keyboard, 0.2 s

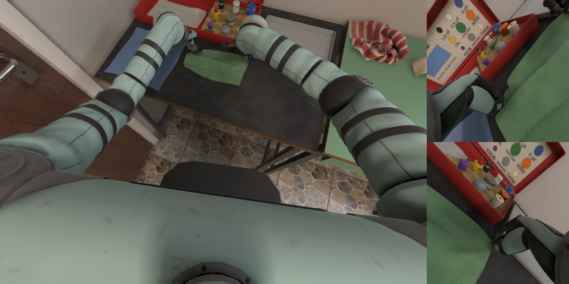R 123 524 514, 0 100 0, 36 0 93, 0, tips 14 38 103, 19 48 104, 3 42 103. L -92 537 559, 0 100 0, -36 0 -93, 0, tips 14 -37 102, 16 -48 105, 4 -45 104. Base. Head 8 66. Camera 548, -2 95 30, 100 2 0

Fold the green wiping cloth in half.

L> index -1 1 -1
